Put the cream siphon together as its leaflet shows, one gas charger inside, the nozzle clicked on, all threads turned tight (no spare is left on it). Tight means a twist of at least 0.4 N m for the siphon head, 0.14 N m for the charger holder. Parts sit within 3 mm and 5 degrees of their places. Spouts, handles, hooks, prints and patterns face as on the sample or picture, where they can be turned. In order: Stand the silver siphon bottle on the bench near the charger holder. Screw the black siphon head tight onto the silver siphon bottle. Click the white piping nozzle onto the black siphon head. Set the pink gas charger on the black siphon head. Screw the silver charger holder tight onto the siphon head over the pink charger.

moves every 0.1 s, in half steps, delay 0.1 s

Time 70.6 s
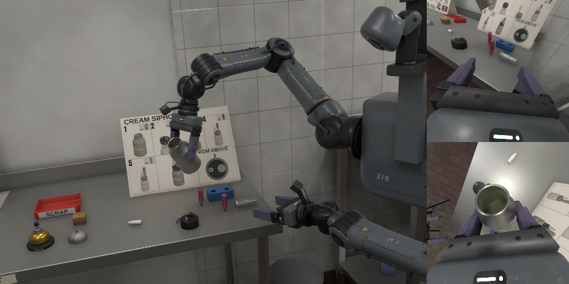C518 R467616569482596479419498559070e550547616 L528651542432515572573500569094e612637425

R565510468482426481500e499500498
R568522471477428485500e496506505
R572532473471430487500
R574538476467432489500
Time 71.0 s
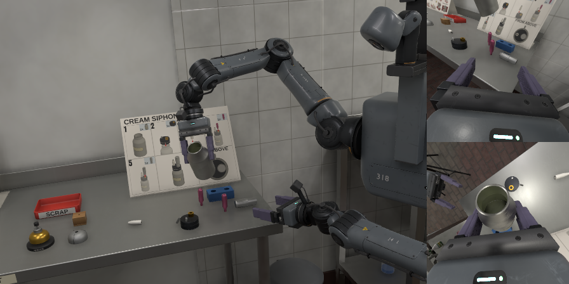C518 R482619561511592462401515506070e549548615 L528650542432515572573500569094e612637425

R574546479463434490500
R575552481461438491500
R574554483461444494500e490528517
R571556486462454495500e491530519
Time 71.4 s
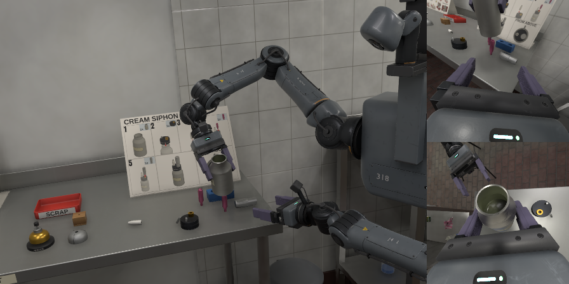C518 R499631556539577450412515455070e547554620 L528650542432515572573500569094e612637425

R569558487466464497500
R568556485473472497500
R560548484482480498500
R550536484487488499500
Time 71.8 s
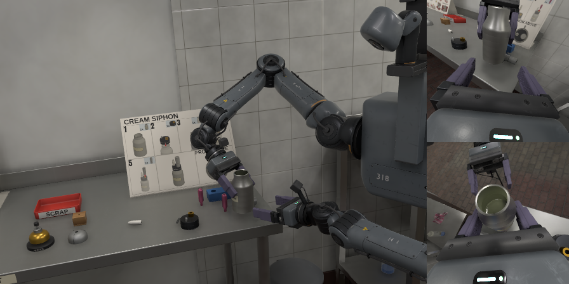C518 R515643553554564446428503431070e545561625 L528650542432515572573500569094e612637425

R527522490
R506512498
R498508501
R498506501
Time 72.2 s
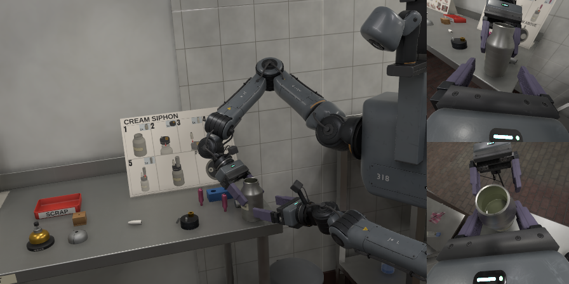C518 R520649551556562445430500429070e545565627 L528650542432515572573500569094e612637425

R498502501
hold
hold
R498502501500500500524
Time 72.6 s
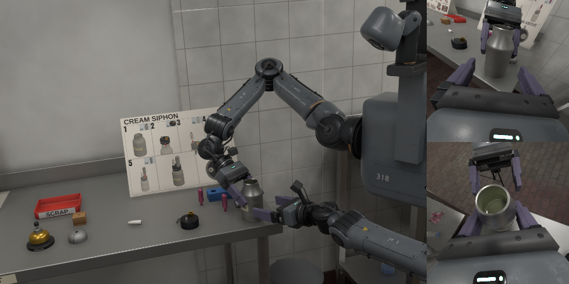C518 R520649551556562445430500429070e544565627 L528650542432515572573500569094e612637425

hold
hold
hold
hold
